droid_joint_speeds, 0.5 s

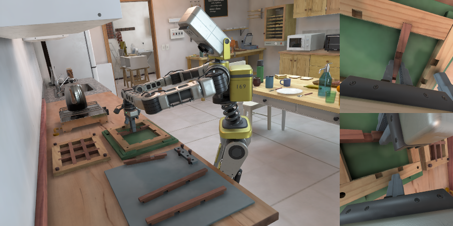R joints 77 15 -85 63 89 -52 -89, 594 29 52, 27 52 -81, 64 53 55, 0. L joints 78 23 -82 74 -102 90 90, 522 113 39, 0 0 -100, 64 -76 0, 16. Torso joints 452. Base. Camera 4 1318 544, 23 -92 -32, -97 -21 -10

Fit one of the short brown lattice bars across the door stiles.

[0.00, -0.01, 0.00, -0.02, 0.00, 0.00, -0.01, 0.99, -0.03, 0.00, -0.01, -0.01, -0.02, -0.03, -0.01, 1.00, -0.001, 0.000, 0.000, 0.000]
